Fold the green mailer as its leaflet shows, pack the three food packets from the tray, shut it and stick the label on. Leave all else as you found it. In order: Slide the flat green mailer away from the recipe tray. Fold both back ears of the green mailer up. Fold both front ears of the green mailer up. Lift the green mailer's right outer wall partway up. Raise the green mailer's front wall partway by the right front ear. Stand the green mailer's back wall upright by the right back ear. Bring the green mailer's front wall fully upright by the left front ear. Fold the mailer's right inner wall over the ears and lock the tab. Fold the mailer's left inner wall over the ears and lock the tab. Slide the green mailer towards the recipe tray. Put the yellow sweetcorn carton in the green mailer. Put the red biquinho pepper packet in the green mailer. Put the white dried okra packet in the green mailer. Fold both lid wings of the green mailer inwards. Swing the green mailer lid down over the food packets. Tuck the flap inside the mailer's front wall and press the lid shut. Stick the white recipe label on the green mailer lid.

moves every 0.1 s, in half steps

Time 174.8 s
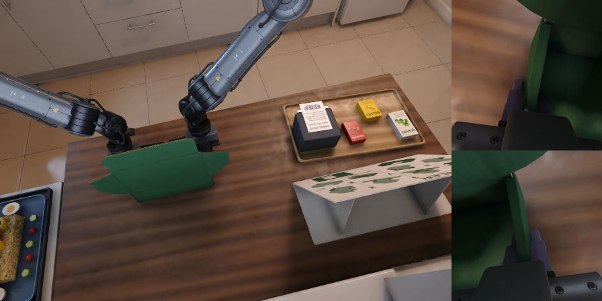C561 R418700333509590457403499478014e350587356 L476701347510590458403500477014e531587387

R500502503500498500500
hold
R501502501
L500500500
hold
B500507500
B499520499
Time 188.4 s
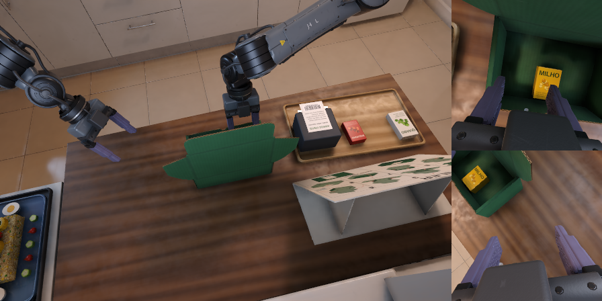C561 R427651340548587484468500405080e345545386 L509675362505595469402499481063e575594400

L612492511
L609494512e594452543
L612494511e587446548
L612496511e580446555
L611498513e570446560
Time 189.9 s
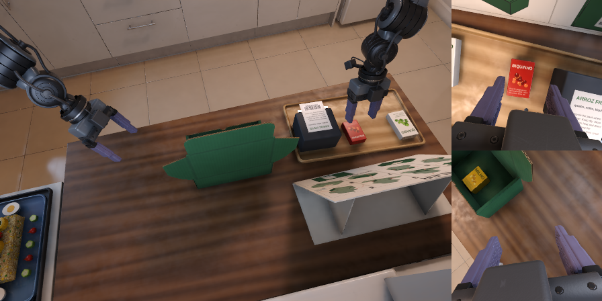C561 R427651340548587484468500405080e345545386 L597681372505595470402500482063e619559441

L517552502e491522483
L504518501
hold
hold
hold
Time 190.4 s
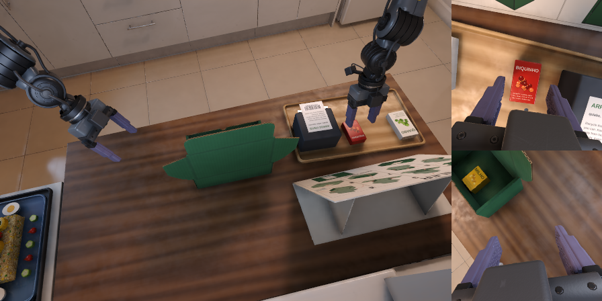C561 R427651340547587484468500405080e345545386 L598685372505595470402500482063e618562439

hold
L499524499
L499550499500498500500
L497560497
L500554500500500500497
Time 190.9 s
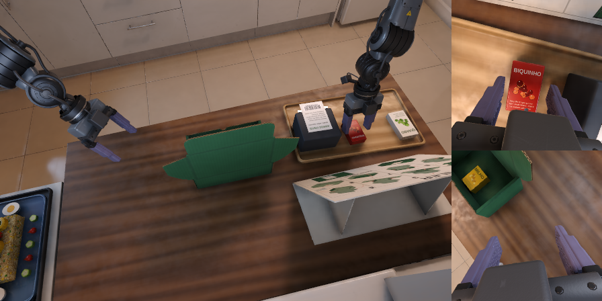C561 R427651340547587484468500405080e345545386 L597696372505595470402500481063e615568436

L501540501500500500496
L501524501
L500510500500500500497
hold
L500500500500500500497
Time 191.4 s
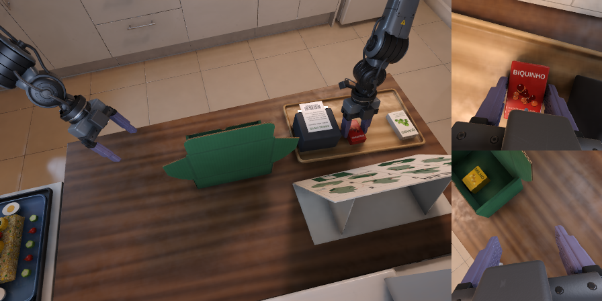C561 R427651340547587484468500405080e345545386 L598700372505595470402500481052e613572434

hold
L500500500500500500497
hold
L500500500500500500497
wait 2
L500450500
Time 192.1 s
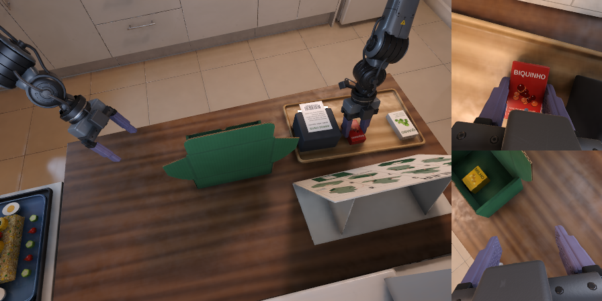C561 R426651340547587484468500405080e345545386 L597699372505595470402500481049e613572434

L497400500
L490382496
L467396494
L430432487500498500500e505478491
L399466482
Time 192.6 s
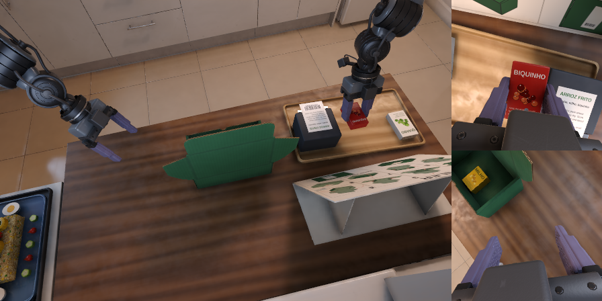C561 R427651340548587484468500405080e345545386 L587674370506595470402500480049e619559440

L383486479
L382494480
L383498482
L385498480e458550434
L385498480e449550428
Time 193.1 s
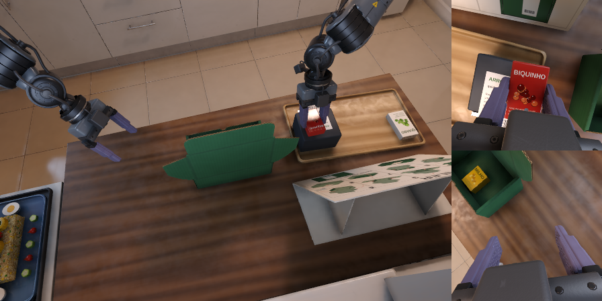C561 R427651340547587484468500405080e345545386 L554673365506595470402500480049e611571424

L386500479e439552430
L387502477e428554430
L386504476e418554432
L387506472e410550435
L386506470e403546440
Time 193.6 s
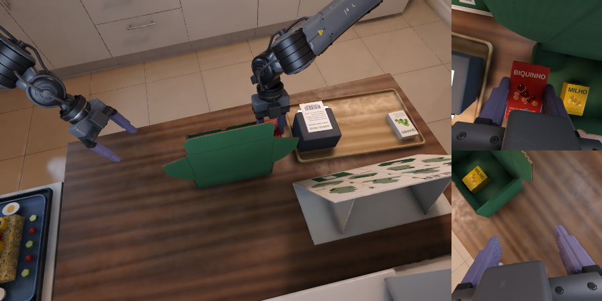C561 R427651340547587484468500405080e345545386 L522674357506595470402500480049e591585405

L387508469e399540447
L389508470e396532453
L389506470e392526457
L389506470e390520463
L386508470e387512469
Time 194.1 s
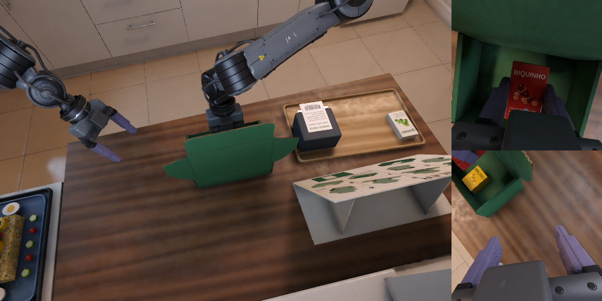C561 R427651340547587484468500405080e345545386 L491676349506595470402500480049e562594392

L396506471e396504474
L437502482e437500485
hold
L504500501
L503500500
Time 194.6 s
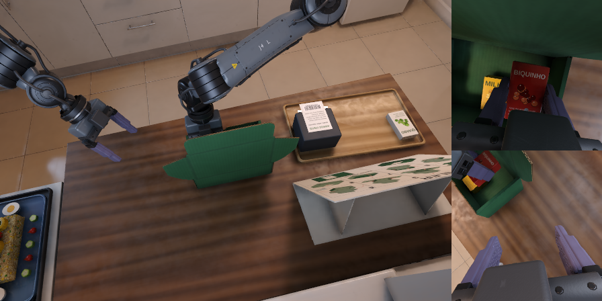C561 R427651340548587484468500405080e345545386 L480677346506595470402500480049e547594389

L499504499
L501526490
L505548483
L504558484
L501560490
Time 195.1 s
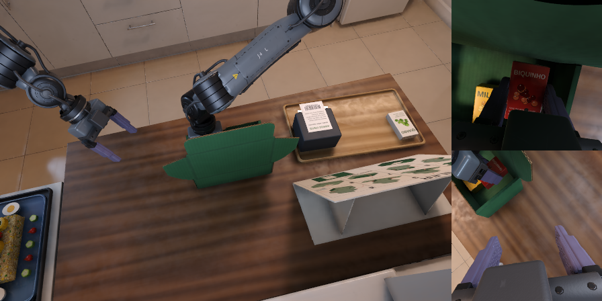C561 R427651340547587484468500405080e345545386 L480688343506595470402500480049e545595389

L500562497e477504504
L501560501e475504504
L503544500
L506526503
L504514501
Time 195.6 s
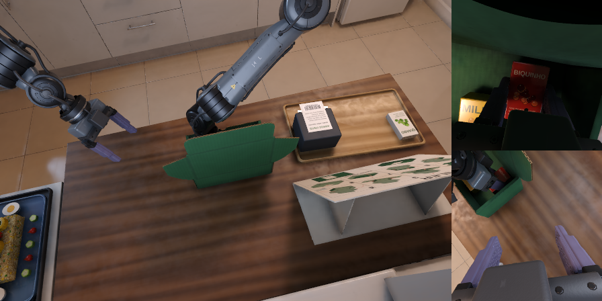C561 R427651340547587484468500405080e345545386 L481700343506595470402500480049e540596390

L501508501500500500508
hold
hold
hold
hold
hold
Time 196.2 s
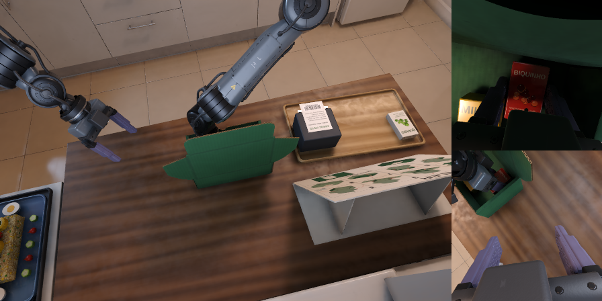C561 R427651340547587484468500405080e345545386 L481701343506595470402500480057e540597391

L499452507
L501404517500500500509e546490491
L513390521e551490495
L531402526e553496505
L565434527e570498516
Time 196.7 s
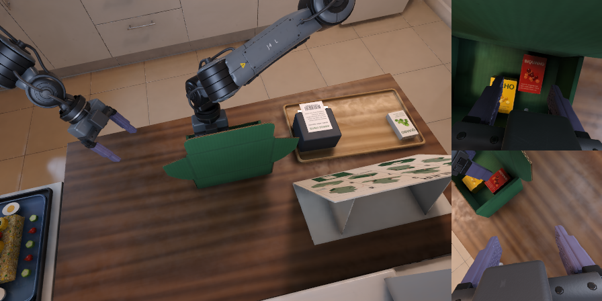C561 R426651340547587484468500405080e345545386 L485677348505595469402499480066e552595390

L596468529e591494525
L613486531e603486533
L613492531e603480539
L611496530e602472543
L611498530e599466549
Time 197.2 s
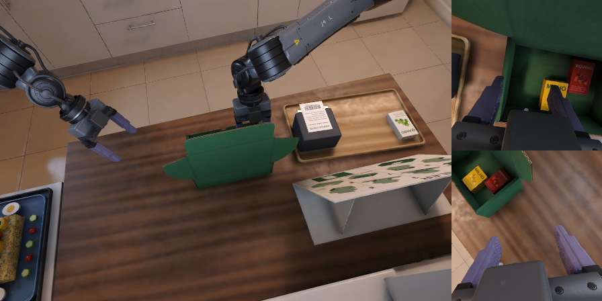C561 R427651340548587484468500405080e345545386 L516674356506595470402500480066e580590400

L611496527e595460553
L610496529e590456559
L610496526e584450562
L611500524e574448564
L613502520e565446566
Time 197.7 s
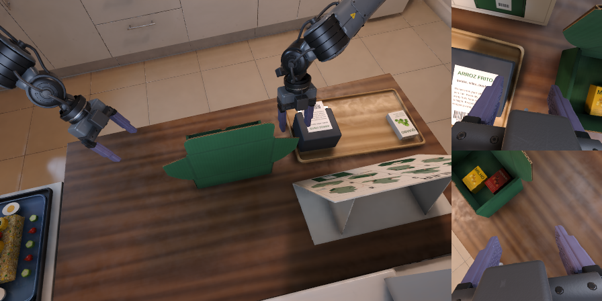C561 R427651340548587484468500405080e345545386 L547673364506595470402500480066e604577417

L614502516e555448565
L614502513e547448561
L614502513
L614502513
L612504514
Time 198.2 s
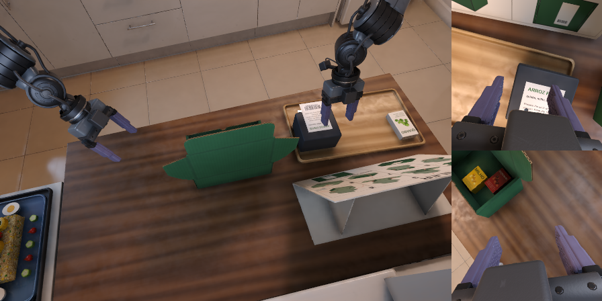C561 R427651340548587484468500405080e345545386 L579674368506595470402500480066e616564433

L612502514
L614502513
L614504513
L614504513
L612502514
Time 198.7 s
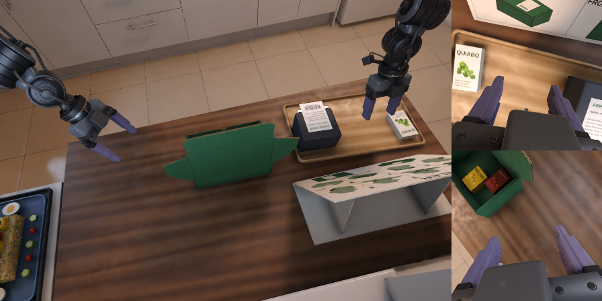C561 R427651340547587484468500405080e345545386 L610675372506595470402500480066e620555444

L612502514
L614504513
L609510512
L581540510e494522478
L548568507
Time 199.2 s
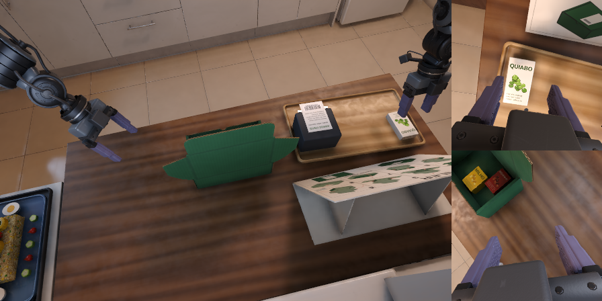C561 R427651340548587484468500405080e345545386 L637681375506595470402499481066e620555444

L518550501
L503518503
hold
L500500500
hold
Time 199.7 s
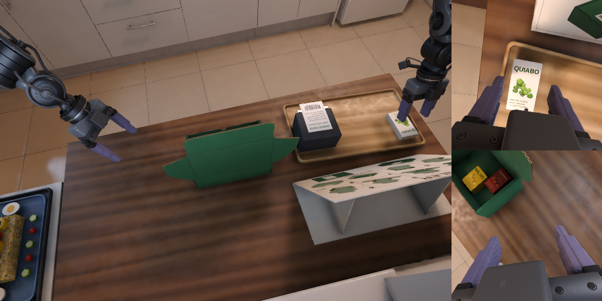C561 R427651340547587484468500405080e345545386 L639685375506595470402500480066e619560441

hold
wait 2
L499502499
hold
L500500500
hold
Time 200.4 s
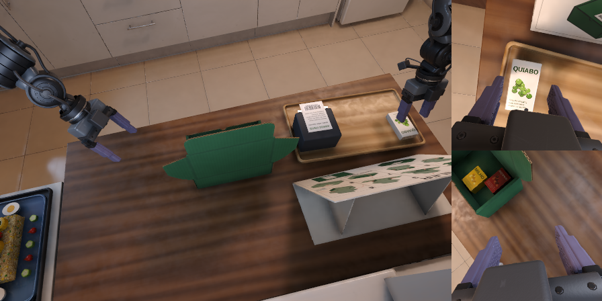C561 R427651340547587484468500405080e345545386 L639685375506595470402500480066e619560441

L500512500
L499536501500502500500
L497554500
L497558500
L500548500500500500497
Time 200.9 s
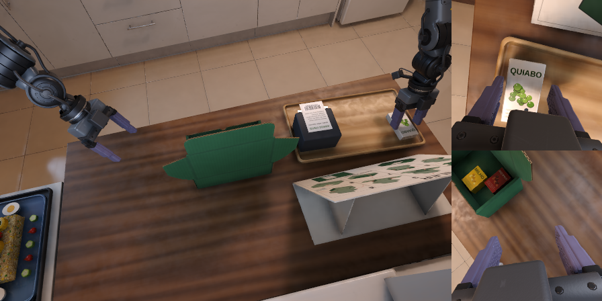C561 R427651340547587484468500405080e345545386 L638697375505595470402500481066e615568437

L501532501499500499496
L500516500
L500506500
L501500499500500500497
hold
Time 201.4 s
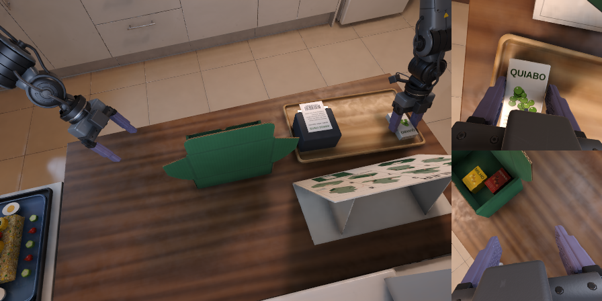C561 R427651340547587484468500405080e345545386 L638700375506595469402500481060e613572435

L500500500500500500497
hold
L500500500500500500497
hold
L500498500500500500497
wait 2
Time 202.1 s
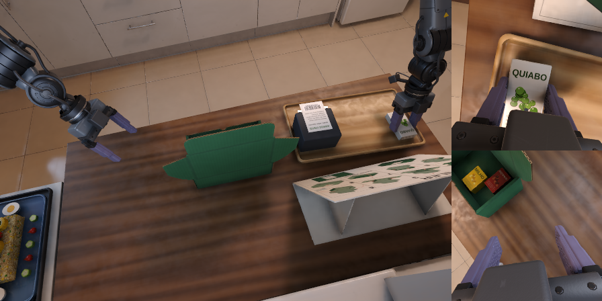C561 R427651340547587484468500405080e345545386 L638700375506595469402500481053e613572435

hold
hold
L503500500
hold
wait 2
L500450500
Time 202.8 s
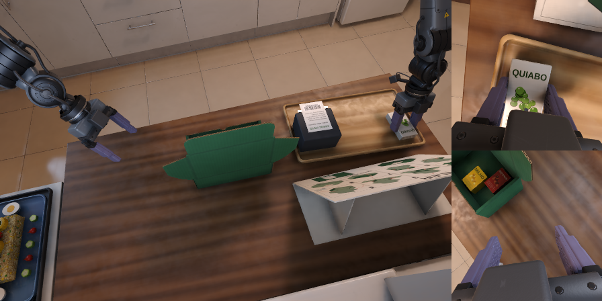C561 R426651340547587484468500405080e345545386 L638699375506595469402500481053e613572435

L497400500
L493384499
L467398497
L429432491501500501500
L400466487
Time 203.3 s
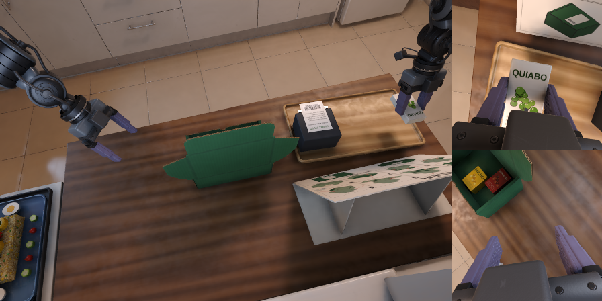C561 R427651340548587484468500405080e345545386 L628674374506595470402500481053e621553446

L386488484e501494493
L385498486
L385498483
L383500487
L385500486
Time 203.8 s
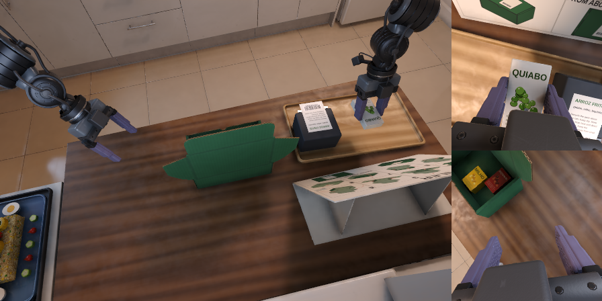C561 R427651340547587484468500405080e345545386 L596673370506595470402500481053e620556442

L385500486
L386500484
L388500486e476540450
L386500487500498500500e471542443
L385498486e464546439
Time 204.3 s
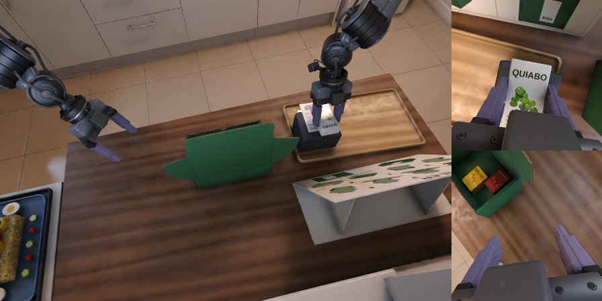C561 R427651340547587484468500405080e345545386 L564673366506595470402500480053e614567429

L386498484
L386500481
L387504480
L387506477e427552432
L391510470e417548431
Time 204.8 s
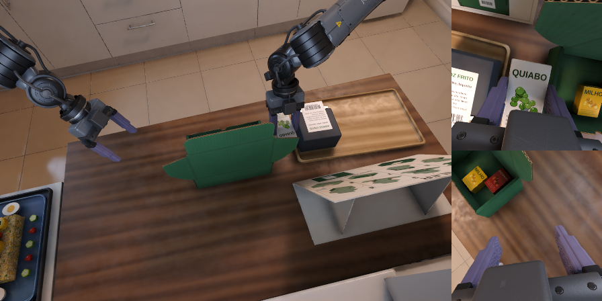C561 R427651340547587484468500405080e345545386 L532674360506595469402500480053e598581412

L391512464e410546435
L391514464e403542443
L400514467e408532452
L438508478
hold
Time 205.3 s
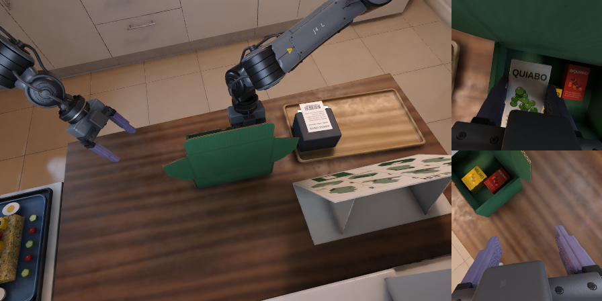C561 R426651340547587484468500405080e345545386 L509677351506595470402500480053e576591398

hold
hold
L501526490
L504552481
L504562484
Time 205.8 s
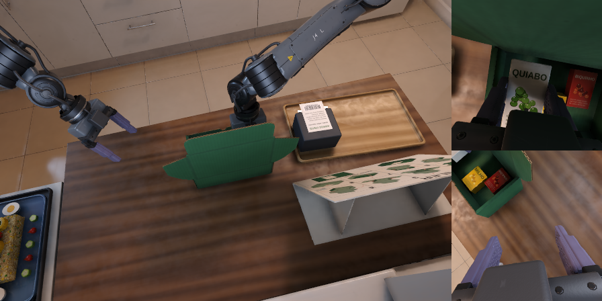C561 R427651340547587484468500405080e345545386 L510684349506595470402500480053e575592398

L500562492
L500562497e480508498
L501560499e479508497
L499544499e483508498
L494526500
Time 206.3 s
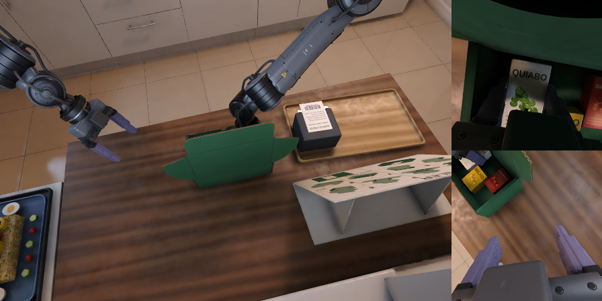C561 R427651340547587484468500405080e345545386 L510699348506595470402500480053e569595397

L496512499
L500506500500500500509
hold
hold
hold
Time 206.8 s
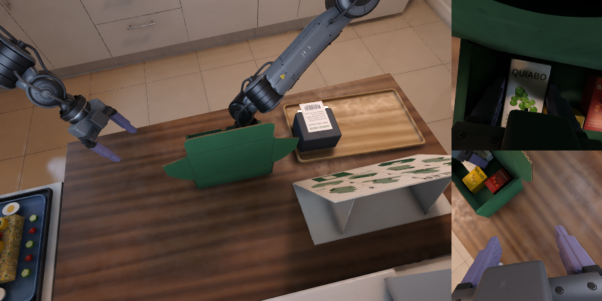C561 R427651340547587484468500405080e345545386 L510701348506595470402500480062e568595397

L500500500
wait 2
R518496492 L499450504496518502500
R535490486 L499398507493538502500
R546488483 L510380507492544503500e580436493
R545488484 L515384511492544503518e582428497
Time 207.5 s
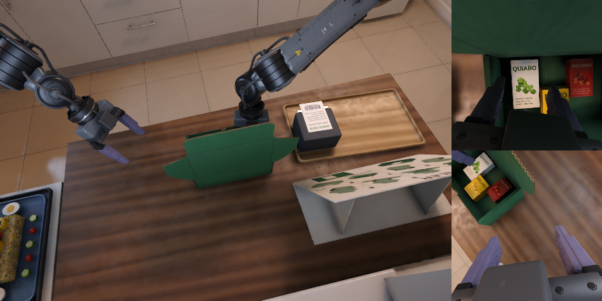C561 R434649337548587484468500405080e348546382 L510680350496593464400498507062e580587397

R542490484 L530394520492544503500e587426515
R542490484 L549402527492546503500e596422538
R545488484 L563408532492544503500e600420557
R543488483 L571414533492544503500
R540490483 L571418520492546503500
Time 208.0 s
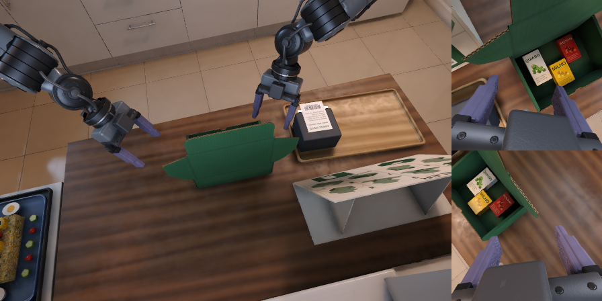C561 R446646332547587484468500405080e355546374 L526654358477590462412498548080e606565409

R542488484 L571424500492548503500
R542488484 L556448454490548505500
R539490484 L538476418492544503500
R522492488 L518490437496526502500
L505496477499508501500
